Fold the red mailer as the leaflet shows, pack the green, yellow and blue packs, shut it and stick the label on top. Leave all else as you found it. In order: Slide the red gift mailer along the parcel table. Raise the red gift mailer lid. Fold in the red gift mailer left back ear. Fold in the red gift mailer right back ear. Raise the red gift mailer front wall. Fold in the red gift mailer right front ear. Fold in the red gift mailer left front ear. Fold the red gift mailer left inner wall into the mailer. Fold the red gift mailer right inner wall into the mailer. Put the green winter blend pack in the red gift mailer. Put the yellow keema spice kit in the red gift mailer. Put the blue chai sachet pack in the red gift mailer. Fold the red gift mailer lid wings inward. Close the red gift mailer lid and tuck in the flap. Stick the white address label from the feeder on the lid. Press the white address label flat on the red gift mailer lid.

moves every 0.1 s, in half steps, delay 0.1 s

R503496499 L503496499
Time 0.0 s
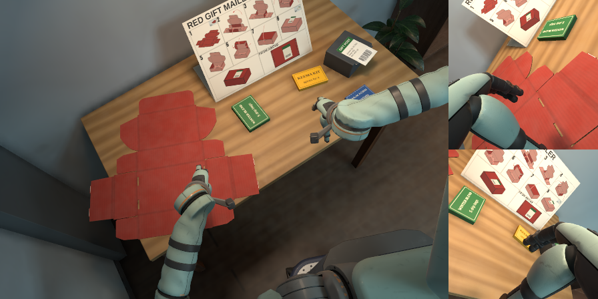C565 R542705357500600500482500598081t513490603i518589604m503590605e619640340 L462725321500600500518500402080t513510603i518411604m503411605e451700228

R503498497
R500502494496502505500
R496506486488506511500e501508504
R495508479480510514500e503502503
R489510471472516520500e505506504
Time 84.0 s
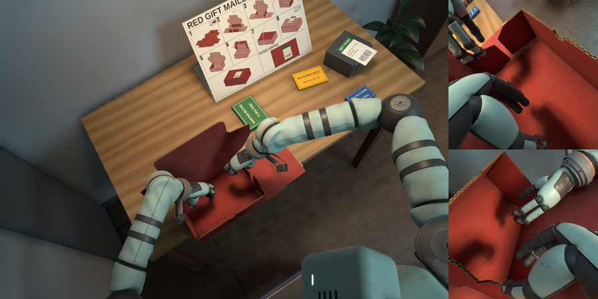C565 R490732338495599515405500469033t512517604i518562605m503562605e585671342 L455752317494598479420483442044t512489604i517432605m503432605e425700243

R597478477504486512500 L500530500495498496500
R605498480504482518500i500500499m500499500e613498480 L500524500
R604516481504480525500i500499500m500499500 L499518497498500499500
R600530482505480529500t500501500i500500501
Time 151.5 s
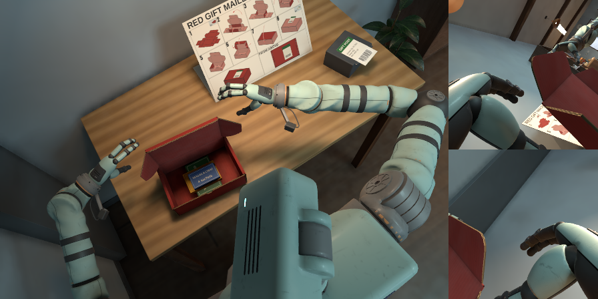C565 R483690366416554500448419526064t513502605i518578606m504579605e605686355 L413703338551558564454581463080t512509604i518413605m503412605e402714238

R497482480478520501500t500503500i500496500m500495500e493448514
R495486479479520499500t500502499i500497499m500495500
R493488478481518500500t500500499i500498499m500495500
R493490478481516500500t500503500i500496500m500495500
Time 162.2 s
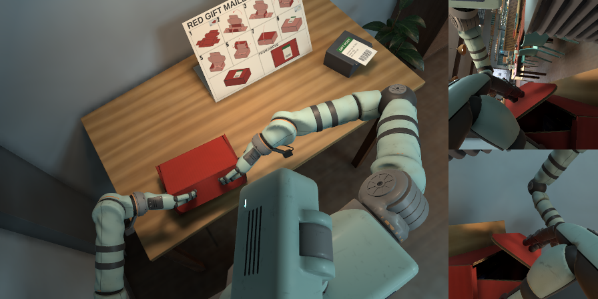C565 R479730336439578511449472419081t513491604i518588605m504588605e588692361 L441730318530578555405528512080t513507604i518414605m504412605e408722231

Lt500502499
Lm500503500
L501498498499500502500
hold
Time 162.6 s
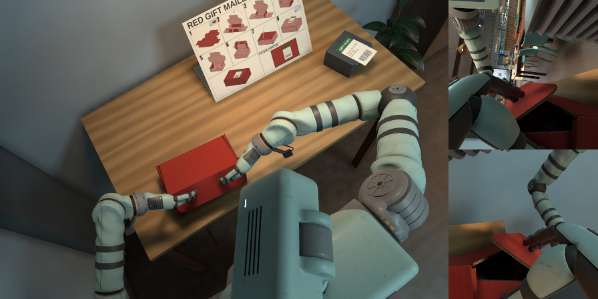C565 R479730336439578511449472419081t513491604i518588605m504588606e588692361 L441730318530578555405528512080t513508603i518414605m504412605e408722231

Rm499499500
hold
R505488504491502507500 L496492501500498489500m499503500
R509472516470508519500 L486480504499494474500
R514462526456510529500 L479470505496492463500
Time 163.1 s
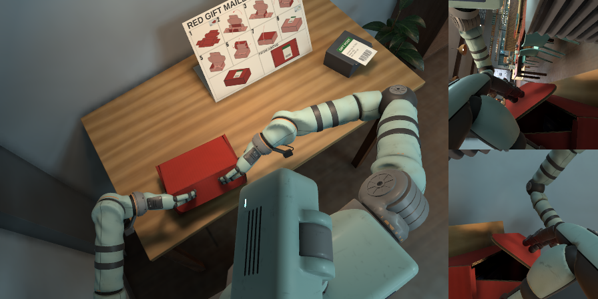C565 R480728337434575504449460424081t513491604i518588605m503588606e591696359 L440729319536576555408537510080t513509603i518414605m503413605e408722230

R517458529453512532500m501500500 L477468505496492458500m500502501
R524460529455512533500e531586435 L477468505496492456500
R531464532460510530500e527576435 L478470503496492456500
R553472538471508522500e536544447 L477468500495490460500m501500500
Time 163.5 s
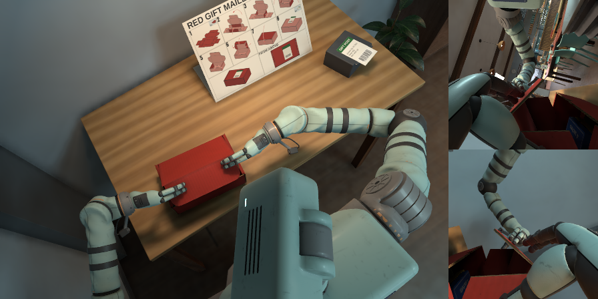C565 R485719344419557488457427446081t513491604i518588605m504588606e599713346 L435722320556562555424565503080t513509603i518414605m503415606e409723231

R576484542486504510500e551508458 L477466498489486464500m500498500
R575496541496502499500t500502501i500498501m500498500e546484478 L479466493480480472500t500499501i500499500m500499500
R547504540499502491500e525474500 L481468487472476482500
R516506538499504485500t500504501i500495501m500496500 L482468485468474489500i501500500
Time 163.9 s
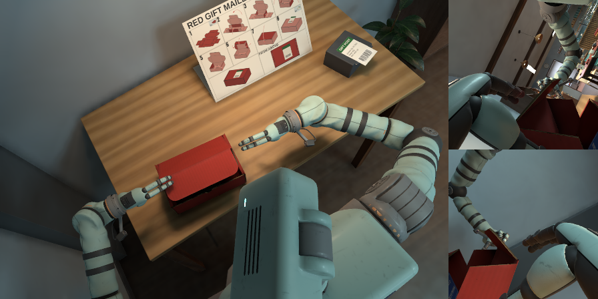C565 R498718352417554486458423452081t513492604i518587605m504587606e608711341 L431715319561557555439578487080t512509604i518414605m503413606e409722225

R495508532498504480500t500505501i500497501m500499500 L482468485467474492500i500501500m500501499
R487510530498504480500t500515503i500492502m500496501 L486470486467476492500t500497501m500499500
R486510529498504480500t500503500i500501499m500496500 L493470489467476492500t500493502i500503501m500501500
R486508527498504480500t500500499i500502499 L503474492467474492500t500498500i500502500m500502500
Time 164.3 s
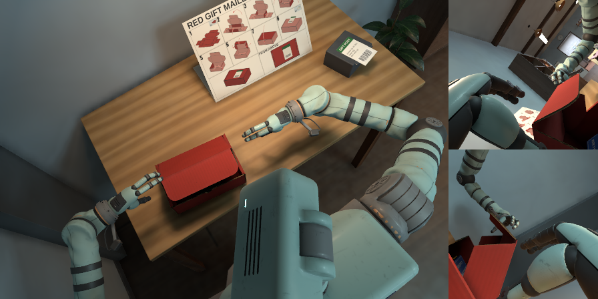C565 R497721359425565488446429455067t513501606i517579607m504583606e606705347 L427709316555567550449574456079t513506605i518415605m503413606e403714217

R486508527498504480500i500504498m500497499 L510476497467474492500t500496501i500504501m500502500
R484510526499504478500t500499499i500498499m500496500 L516476502467476492500t500487501i500509501m500504500
R482510528499502478500t500503500i500496499m500495500 L521478505467476492500t500500499i500500499m500500499
R479512529498502480500i500498498m500495500 L523480508467474491500t500494500i500503500m500503500
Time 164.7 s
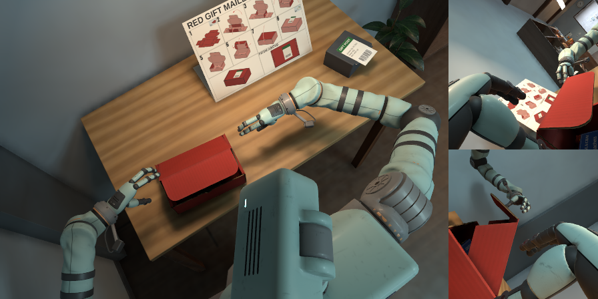C565 R494724366436576488435438457066t513499605i517577608m504578605e600699353 L429705316549577541464561429065t513497606i518422607m503417605e396700212

R476514527498504480500t500504500i501511497m500495500 L525480509467474492500t500507498i500497499
R470516525499504478500m500495500 L528480510467474492500t500501500i500501500
R464518525499504478500t500503500m500496500 L530482513467474492500t500493500i500505500m500504500
R459520526499504478500t499507500m500495500 L535486516465476490500t500502500i500499500m500501500
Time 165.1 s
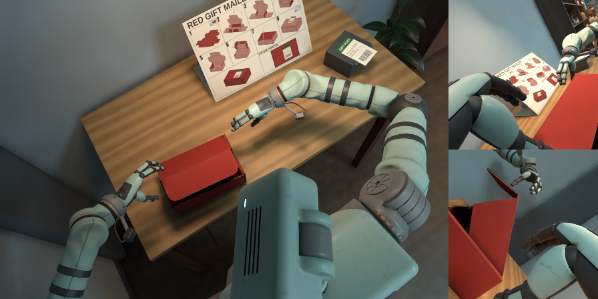C565 R487729373450586488424449460062t513504605i518586605m504571605e590695359 L436701319547584528486539409064t513498605i518422606m503420605e391681216

R455522526500504477500t499503500 L541488521465474490500t500504499
R448526520501504479500t500507500m500495500 L551494531467474492500t500509499i500493499m500496500
R439532506500504481500i499492502m500498500 L561498538468476493500m500496500
R433534491500504483500t501515498i499485502m500495498 L565502544468476493500t500506500i500494500m500494500
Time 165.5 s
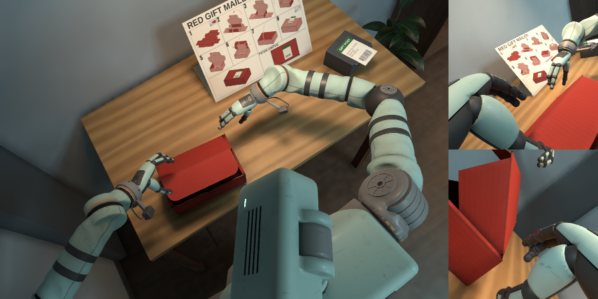C565 R475736377464592488415462462053t513511605i518585605m504566606e575694364 L446701325548587515505514401074t513504605i518417605m503417605e389675232

R431534474500504487500t500500499i500495500m500498500 L567504545468476493500t500504500
R433532462501502492500t500501500i500495499m500498500 L564504542473476493500t500504499i500496500m500496500
R437530461501502496500i500494499 L558502535477480494500t500503499i500497499m500496500
R454522469501502498500i500490499 L543500523482486496500
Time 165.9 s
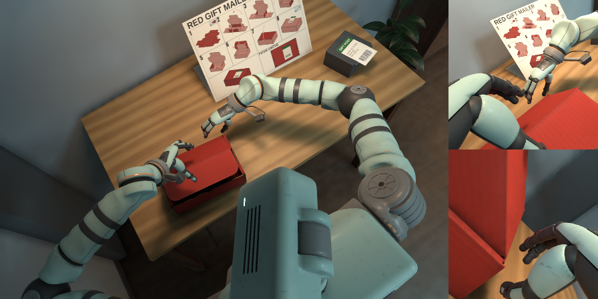C565 R462743372471595488412468464043t513514604i517575606m504564605e560696364 L458702333550586505520494402080t512508604i518412605m503413606e393674255

R481508483i500490500
Rt500508499i500497500m500497500 L504496499
R501496498t499500500i500499500m499500500
R501496498t500503500i500496500m500499500
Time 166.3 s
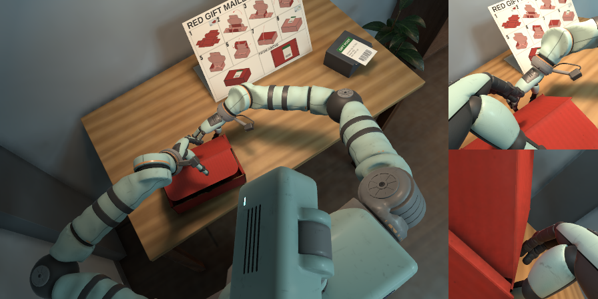C565 R457746369471595488412469464033t513518604i517566605m504562605e558697363 L462703336551586503524488404080t512510603i518414605m503410606e394673258

R501496496t500497500i500497500m500501500 L506504500504500501500t500498501i500499500m500503500
R505496493 L516516502509502505500
R508498488500502500500 L523526500512504508500t500496501i500502500m500504500
R511498487 L526528499514506509500t500496501i500503501m500501500
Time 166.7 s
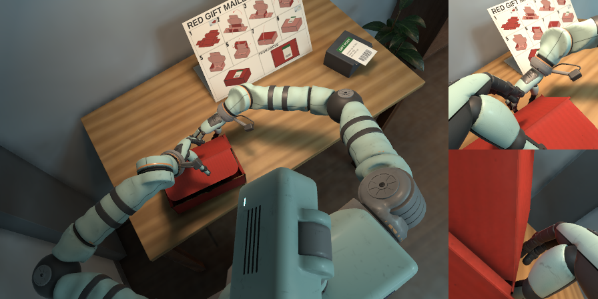C565 R458746369471595488412469465034t513516604i517563605m504563605e559696363 L464705336549587506524493403080t512509604i518413605m503413606e395676260

R508496490500502500500 L526528499516506510500t501486503i500510502m500504500
L526528499516504510500t500497500i500503500m500504500
L520530498521504512500t500499499i500501499m500504500
Ri501500500 L509530499533504516500i500499499m500504500
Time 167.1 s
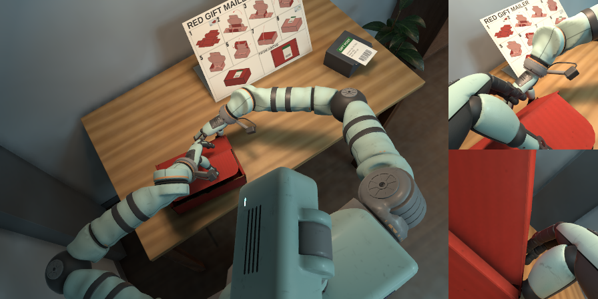C565 R459746367471595488411469466035t513516604i517563605m504563605e560696364 L470713337541590517519509402069t513501605i518420606m503418606e397685261

L500526500538504518500t500499499i500502499m500504500
L498524506537504515500t500496500i500504500m500504500
L496522511531506513500t499494500i500504500m500505500
L493520514524506511500i500501500m500501500
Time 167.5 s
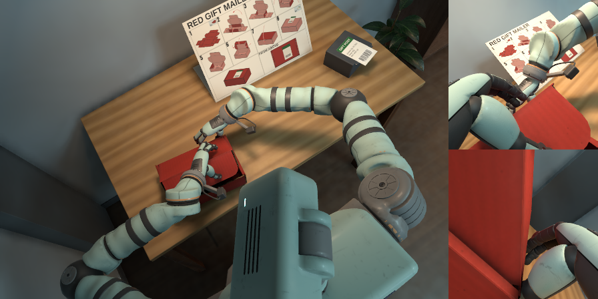C565 R459746367471595488411469466035t513516604i518563605m504563605e560696363 L469718338533587537514534407066t513501604i518423605m503422605e399698255

L493516514516506508500t500486500i500507500m500503499
L493512514511506506500t499492501i500504500m500501500
L494514511509506505500t499492500i500505500m500503500
L497518501513504507500t499494500m500503500
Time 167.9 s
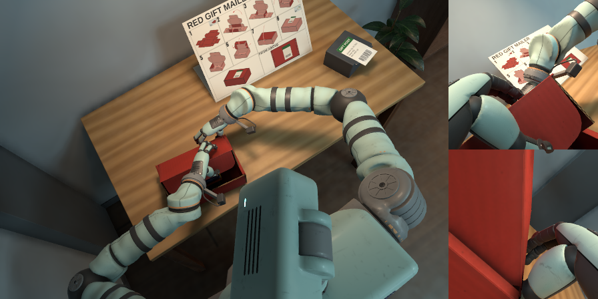C565 R459746367471595488411469466035t513516604i518563605m504563605e560696363 L468722342530584545507546411054t514494605i518428606m503425605e399701253

Ri500501500 L502522494521504505500t499494500i500503500m500504500
L505528487528504506500t498494500i500504500m500504500
L507532481532504507500t498501500i500499500m500501500
L507534481532504505500t497502500
